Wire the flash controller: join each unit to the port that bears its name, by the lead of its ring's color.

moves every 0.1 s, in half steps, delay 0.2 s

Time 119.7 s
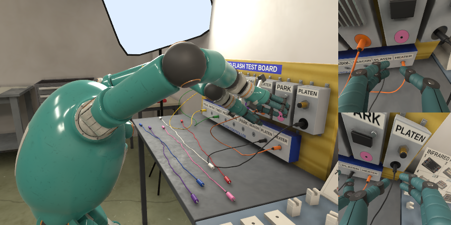C515 R591551447583554516539465415020t500481646i512518646m488518647e505507374 L585567477580557520518510402021t500519645i512482647m488482647e489517519

R451472486e476510468 L453426485
R457476487e480512471 L449446482
R465480489 L453462483
R477490492 L465480489e482472499
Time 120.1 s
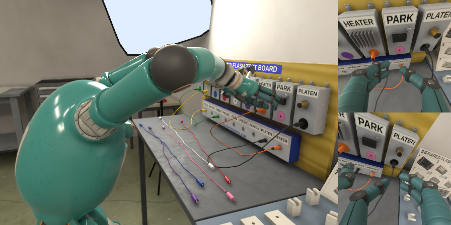C515 R581544443583554516539465415020t500481646i512518646m488518647e500508367 L578549475580557520517510402021t500519645i512482647m488482647e484505520

R488492497 L479488493
R494496500 L490494497
hold
hold
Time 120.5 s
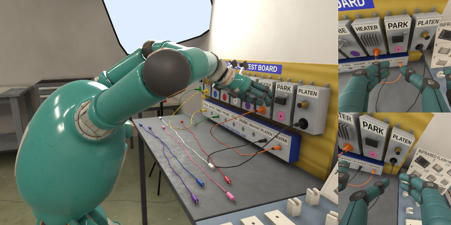C515 R575540442583554516539465415020t500481646i512518646m488518647e497509363 L570543472580557520518510402021t500519645i512482647m488482647e480499521

hold
B500503500
B500509501
B500517501
R498498504500500500500 B500522501
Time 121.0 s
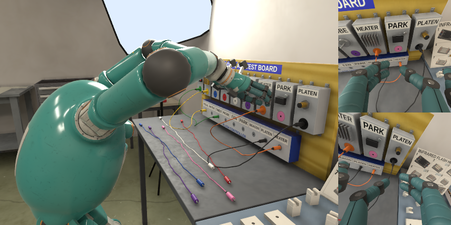C515 R575540442583554516539465415020t500481646i512518646m488518647e497509364 L569542472579557520518510402021t500519645i512482647m488482647e480498521

B500521501
B500515501
hold
hold
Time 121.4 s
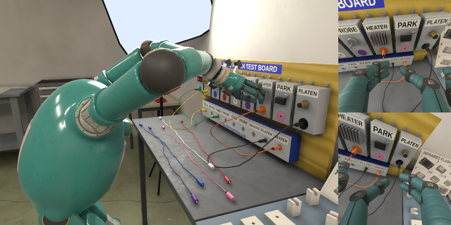C515 R572540451583554516540465415020t500481646i512518646m488518647e494509372 L567542481579557520518509402021t500519645i512482647m488482647e477498529

hold
hold
hold
hold
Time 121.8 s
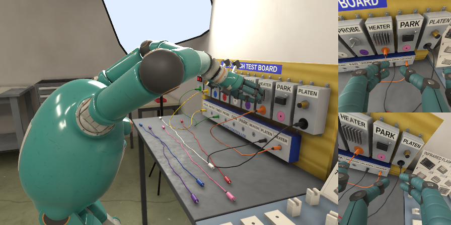C515 R572540451583554516540465415020t500481646i512518646m488518647e494509373 L566543482579557520518510402021t500519645i512482647m488482647e477498531

hold
L500500500
R498502500500502500500 L496504506500498500500
R496506502500504500500 L489506517500494500500
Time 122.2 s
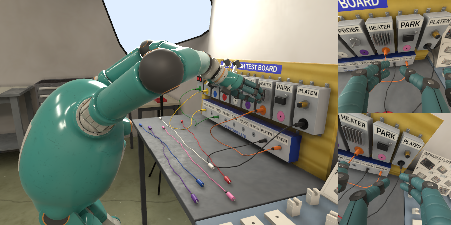C515 R572540452583554516540465415020t500481646i512518646m488518647e494509373 L566542482579557520518510402021t500519645i512482647m488482647e477498530

R494512502500510500500 L480512534502490502500
R492518503500514500500 L471520548502486504500
R490524503500518500500 L463530563502480504500
R488528503500522500500 L455534575502476504500
